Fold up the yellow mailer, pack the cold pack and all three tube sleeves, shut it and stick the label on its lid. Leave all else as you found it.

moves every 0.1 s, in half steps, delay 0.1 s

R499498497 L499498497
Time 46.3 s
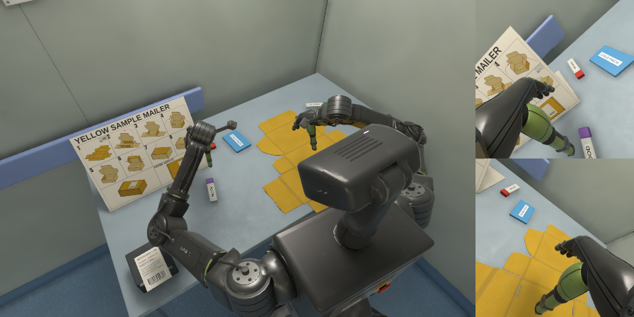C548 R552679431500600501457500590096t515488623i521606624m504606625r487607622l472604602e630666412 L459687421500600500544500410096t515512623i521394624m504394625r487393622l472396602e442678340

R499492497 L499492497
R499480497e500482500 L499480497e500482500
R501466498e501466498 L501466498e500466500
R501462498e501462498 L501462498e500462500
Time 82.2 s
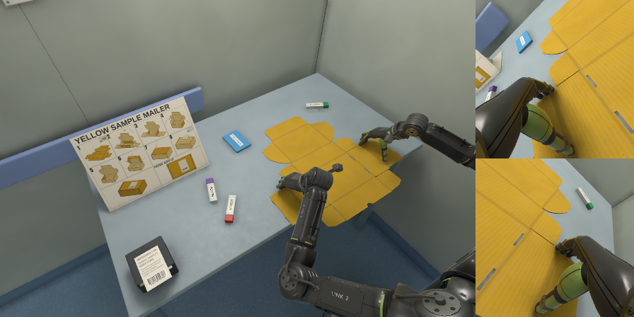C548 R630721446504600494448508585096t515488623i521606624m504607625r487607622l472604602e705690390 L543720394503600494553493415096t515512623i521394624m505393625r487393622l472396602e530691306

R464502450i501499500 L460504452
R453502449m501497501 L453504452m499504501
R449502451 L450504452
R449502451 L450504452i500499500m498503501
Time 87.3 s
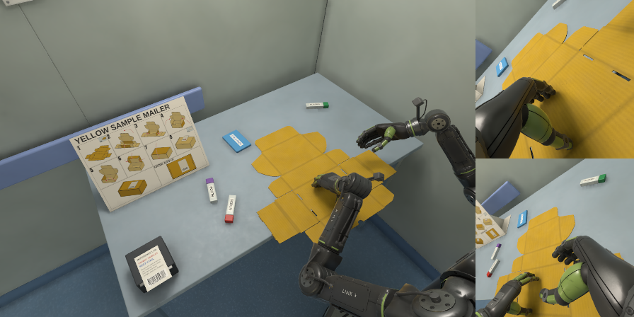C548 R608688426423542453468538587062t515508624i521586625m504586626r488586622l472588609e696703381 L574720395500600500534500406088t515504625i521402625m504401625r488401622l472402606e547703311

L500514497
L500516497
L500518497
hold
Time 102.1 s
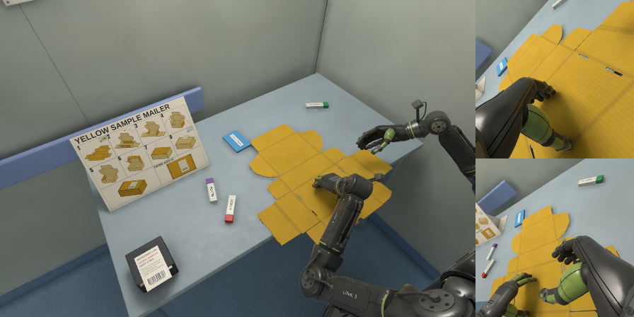C548 R608689425423543453470541586062t515509625i521586625m504585626r488587622l473589609e701700383 L574720394500600500534500406088t514505624i521402626m504402625r487401622l472402606e547703311

hold
R500498497
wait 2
R499498494
R497498493
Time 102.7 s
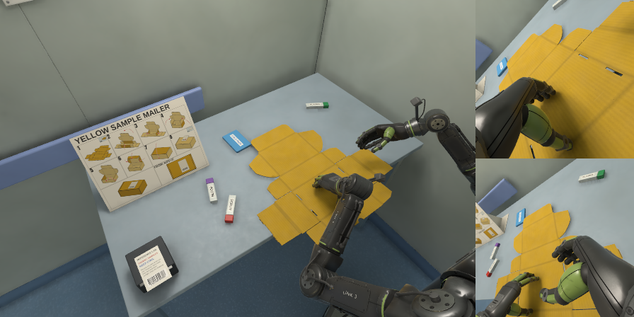C548 R608689425423542453470541586062t515509625i521586625m504585626r488587622l473589609e701700383 L574720394500600500534500406088t514505624i521402626m504402625r487401622l472402606e547703311

hold
hold
hold
R503492517486500500500 L499498502500498500500
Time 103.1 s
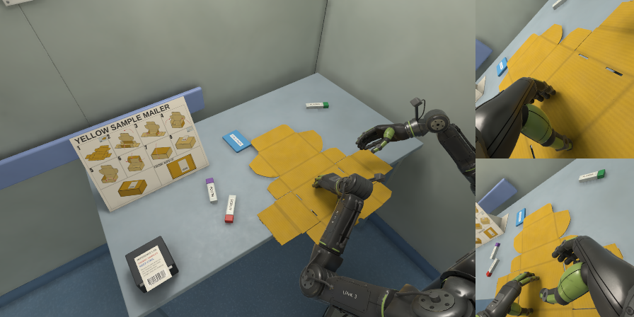C548 R608689425423542453470541586062t515509625i521586625m504585626r488587622l473589609e701700383 L574720394500600500534500406088t514505624i521402626m504402625r487401622l472402606e547703311

R505486538468500500500 L497498505500496500500
R505484548463500500500 L496498509500494500500
R505486545463500500500 L497498508500494500500
R506486543463500500500 L499498502
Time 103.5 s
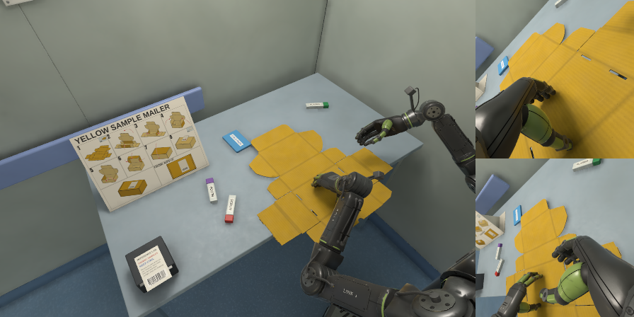C548 R609686434423529444470562573062t515509625i521586625m504585626r488587622l473589609e695694390 L574720396500600500537500407088t514505624i521402626m504402625r487401622l472402606e548703313

R506486543463500500500
R503490544463500500500
R501498547466500500500
R496528554478500499500
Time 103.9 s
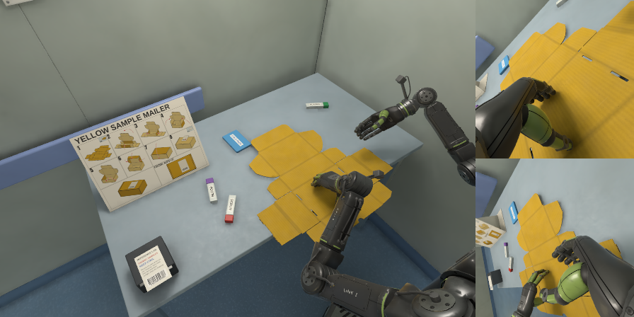C548 R610684444423511438469579553062t515509625i521586625m504585626r488587622l473589609e688686396 L574720396500600500537500407088t514505624i521402626m504402625r487401622l472402606e548703313

R489556556
R492546536
hold
hold
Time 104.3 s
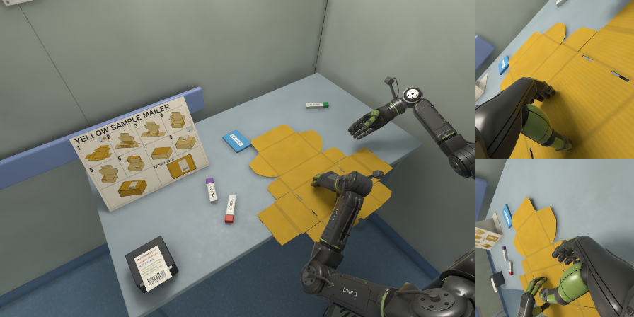C548 R609692452423509437469581550062t515509625i521586625m504585626r488587622l473588609e682682399 L573720396500600500537500407088t514505624i521402626m504402625r487401622l472402606e548703313

hold
L498498499
hold
L498500499
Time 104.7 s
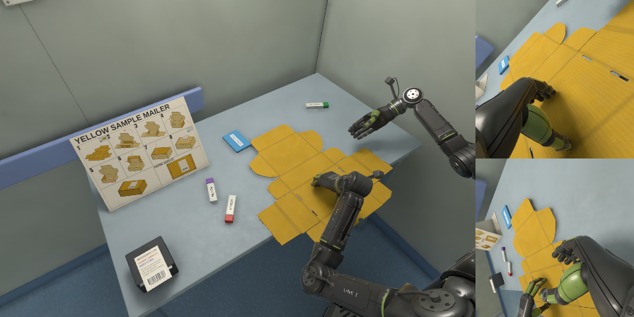C548 R609692452423510437469581550062t515509625i521586625m504585626r488587622l473589609e682682399 L573720396500600500537500407088t514505624i521402626m504402625r487401622l472402606e548703313

L500506497
L500512497
L500514497
L500516497m501499501
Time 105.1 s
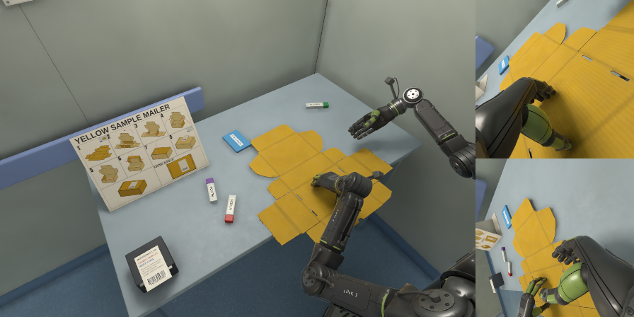C548 R609692451423510437469581550062t515509625i521586625m504585626r488587622l473589609e682682399 L573721397500600501537501407088t514505624i521402626m503402625r487401622l472402606e548703312

L500518497
Lm501498501
Lt501499500
Lm501497501
hold
R498498499 Lt501498501m501496502
L502518494502500501500
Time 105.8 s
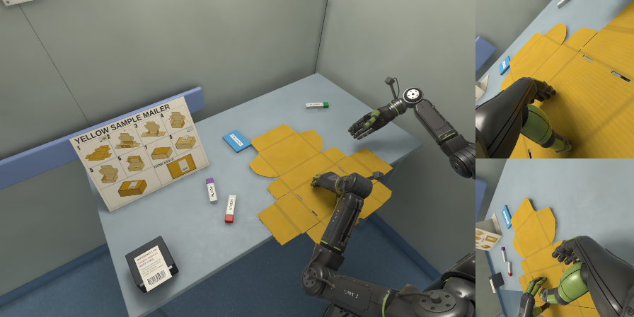C548 R609692451423510437470581550062t515509625i521586625m504585626r488587622l473588609e682682399 L573721397499600502538502407089t514506624i521402626m504403625r487401622l472402606e548703312

L501518491510500507500t502497501m501495502
L503520490515500510500
L504520488518500513500m501495500
L504522488521500512500
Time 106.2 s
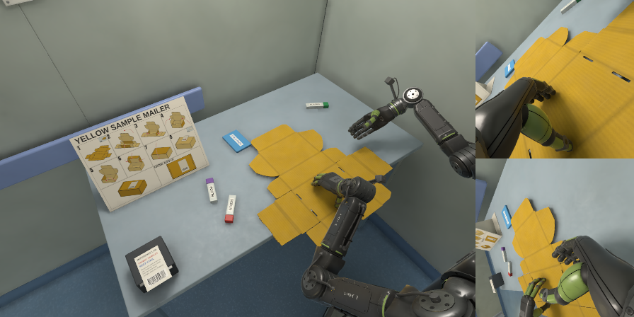C548 R609692452423510437469581550062t515509625i521586625m504585626r488587622l473588609e682682399 L574720396494599511538512408089t514506624i521402626m504402626r487401622l472402606e548705308

L503522490522502513500t502497500
L501522491522502513500t503497500m501496499
L502524494521500515500
L502524494520500514500
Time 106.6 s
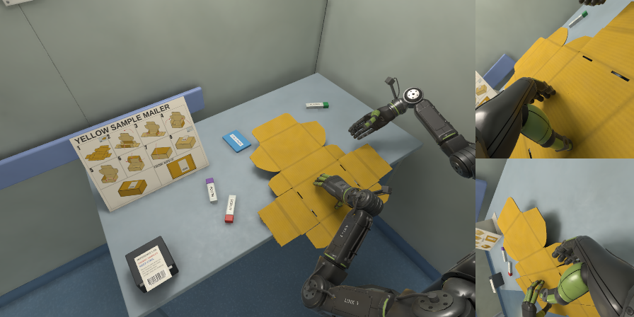C548 R609692451423510437469581550062t515509625i521586625m504585626r488587622l473588609e682682399 L574719395484595526535530411089t514505624i521402626m504400625r487401622l472402606e548708302

L500522493521500512500m501498500
L499522494522500513500
L500524497522500513500t503498501m500500501
L500524497522500513500
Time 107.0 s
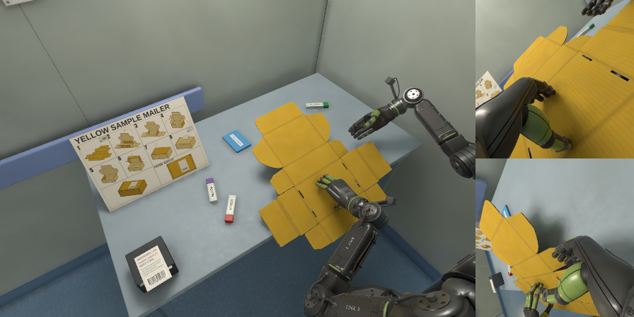C548 R609692451423510437469581550062t515509625i521586625m504585626r488587622l473588609e682682399 L575719394475588541531547417089t514505624i521402626m504399624r487401622l472402606e549711296

L498524496522500513500t504497501
L496524499516500512500m500501501
L495524504508500506500t505499501
Lm501503501
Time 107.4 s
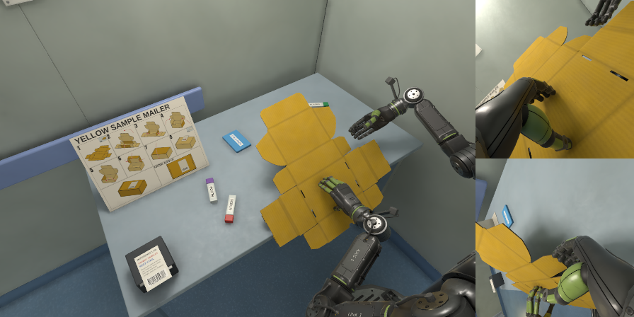C548 R609692451423510437469581550062t515509625i521586625m504585626r488587622l473589609e682682399 L576719393469579552526560425089t514504624i521402626m504399625r487401622l472402606e549713292

hold
Lm501504502
R491514506501506496500 Lt506500501
R476534513505516489500 L492522504m501504501
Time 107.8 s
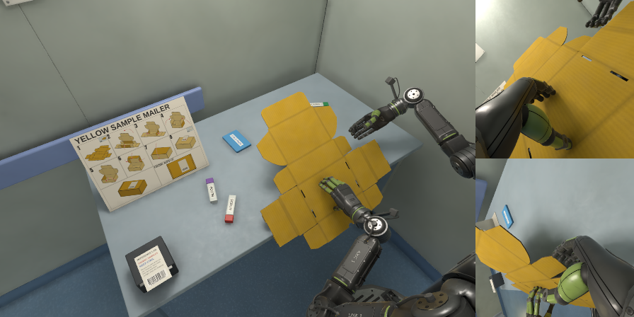C548 R609693451422511439471581551062t515509625i521586625m504585626r488587622l473588609e682683399 L576719393469579553526561425088t514504625i521402626m504399626r487401622l472402606e549713292

R463540510504516491500 Lt506500500m501504501
R456530500497504500500 L495522504m501505501
R455518490489492509500 L495522504
R456508486485484514500 Lt506500499m501505500
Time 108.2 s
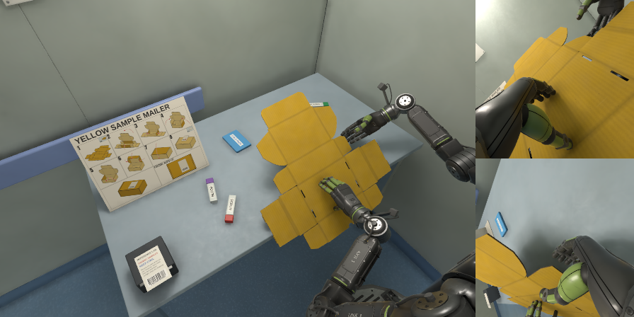C548 R600699451420510441474582551062t515509625i521586625m504585626r488587622l473589609e677684398 L575719393468579553526561425089t515504625i521402626m504399626r487401622l472402606e549713292

R457500481486480517500 Lm500506500
R457494477484478518500 Lt506500500
R460484469486480517500 Lm500507501
R462476461488482513500 L495522504500498500500
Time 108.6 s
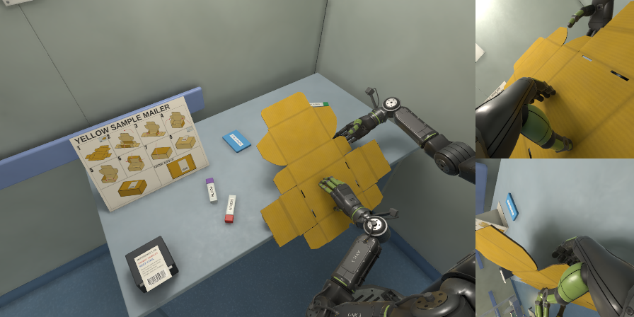C548 R592697446429493430456582536062t515509625i521586625m504585626r488587622l473588609e666677400 L575719394468579553526561425089t515505624i521402626m504400625r487401622l472402606e549713292

R473474461498488513500
R493476468513496512500 Lm500507501
R509478474527502514500
R512480477532502518500 Lm500508501
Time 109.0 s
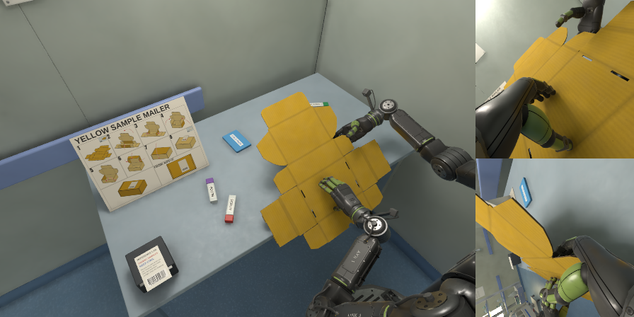C548 R589692438434492426447575540062t515509625i521586625m504585626r488587622l473589609e668686396 L575719394468579553526561425089t515505624i521402626m504400625r487401622l472402606e549713292

R512484477530500519500
R512488479529500521500i500498500 Lt507499501m500508501
R512490479529500521500 Lm500508501
R512492479531498522500i500496500
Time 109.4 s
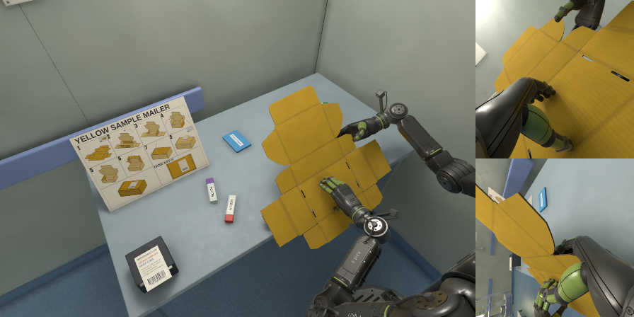C548 R592690434434500425437555555064t515509625i521589625m504587626r488587622l473589609e674695391 L575718394468578554525562426090t516506624i521402626m504401625r487401622l472402606e549713291

R511494478531498522500m500498499 Lt506497501
R512496477531498522500i500494500m500497499 Lm500508502
R512498477531498522500i500493500 L493520503t505497501
R513498478532498520500
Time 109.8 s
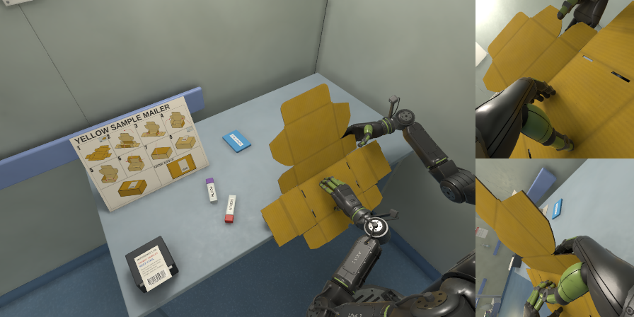C548 R595689429434508425430530565064t515508625i521588625m504587625r488587622l473589609e678701385 L576719394467577555525563426090t516506625i521402626m505401625r487401622l472402606e549713291

R511500478532498520500i500493501 Lt504496500m499509502
R511502478529498521500i500492501m501497500
R511506478529498521500
R511508478531498522500i500493500 Lt503495501
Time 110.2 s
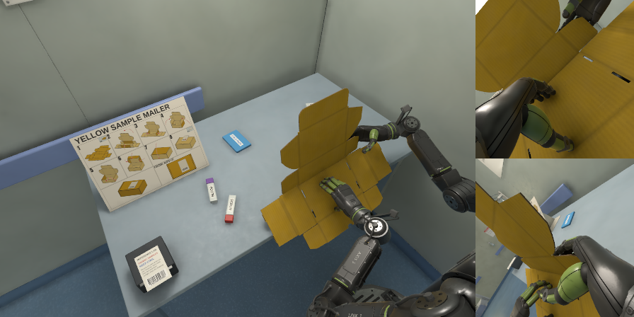C548 R598690425433515427427504568062t515508625i521586626m504585625r488587622l473589609e680706379 L576719394467577554525563426090t516507624i521402626m504401625r487401622l472402606e549713291

R508506486521498515500 Lm499509502
R497500505498500499500 Lt503494502
R486496520478500487500
R484494526470500481500m500501501
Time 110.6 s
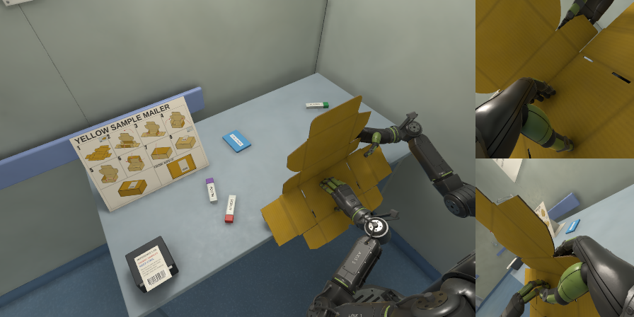C548 R598691425433515428427501568061t515508625i521584626m505584625r488587622l473589609e679707379 L576719393468578554525562426090t516506624i521402626m504401626r487401622l472402606e549713291

R486496530468500480500 Lt503494501
R489498536468502480500i501497500m499501500
R496500547469504478500 Lt502493501
R509506560472508477500
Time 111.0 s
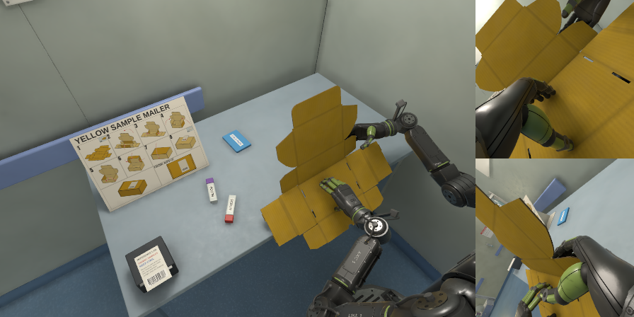C548 R597690433433508426430528566060t515508625i521583626m504585625r488587622l473589609e678700386 L576719393468578554526562425089t516506624i521402626m504401626r487401622l472402606e550713291

R528510567478516479500i500499499
R555504561492524484500i499502500 Lt502493501m499508500
R571496538505528489500i499504500
R573488498509522494500
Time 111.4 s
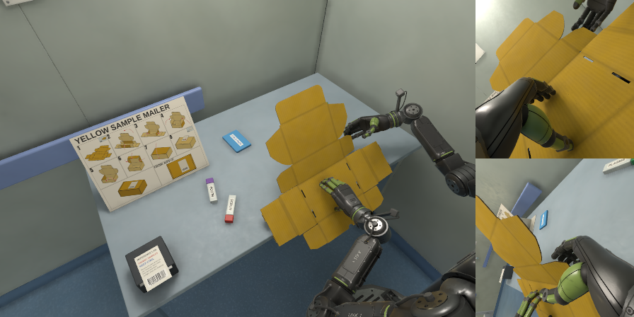C548 R607691445423511437445540573061t515508625i521583625m504585625r488587622l473589609e685697389 L576719393468579553526561425088t515506624i521402626m503403626r487401622l472402606e550713292

R558486463510512497500i500502500e573532459 Lt502492502
R533488443515504496500 Lm500505501
R507494439521500495500
R481504447527498490500 Lm500504500
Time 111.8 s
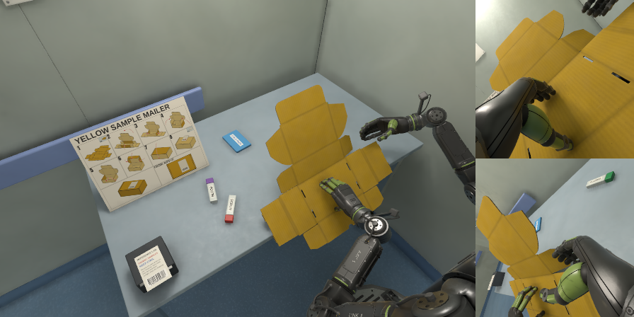C548 R616688435420521443451533581062t515508625i521585625m504585625r488587622l473588609e697703381 L576719393468579553526561425087t515505625i521402626m503404626r487401622l472402606e550713291

R467512457530498485500 L489520505
R462514461532498483500 Lm501504500
R467512467526498487500
R480506483515498493500 Lm501503501
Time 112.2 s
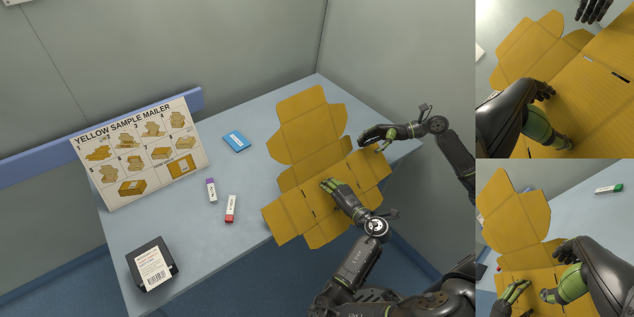C548 R609692426424541449453519586062t515508625i521585625m504585625r488587622l473589609e699705378 L576719393468579553526561425087t516505625i521402626m504403625r487401622l472402606e550713291

Lt501493501
hold
Lm500503501
hold
Lm500502501
R494502505
